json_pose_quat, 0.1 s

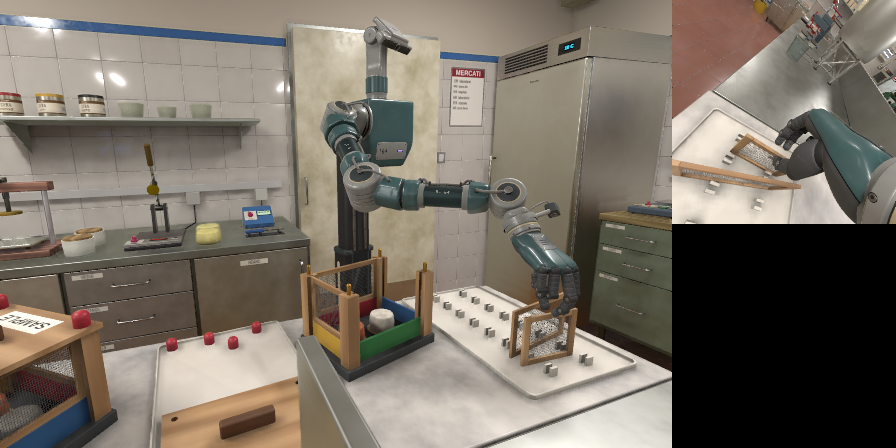R 728 -135 118, 6 -2 -100, 96 -29 6, 15, tips 15 32 125, 24 62 125, 6 62 126, -10 40 66, -21 40 59. Base. Camera 1026 -809 406, -82 53 -19, 55 84 -2
{"arm": {"position": [0.728, -0.135, 0.118], "rotation": [0.025, 0.802, 0.597, 0.018], "gripper": 0.015, "thumb": [0.015, 0.032, 0.125], "index": [0.024, 0.062, 0.125], "middle": [0.006, 0.062, 0.126], "ring": [-0.010, 0.040, 0.066], "little": [-0.021, 0.040, 0.059]}, "base": [0.000, 0.000, 0.000]}

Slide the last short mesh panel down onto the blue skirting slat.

{"arm": {"position": [0.728, -0.135, 0.107], "rotation": [0.025, 0.802, 0.597, 0.019], "ring": [-0.010, 0.040, 0.065]}}
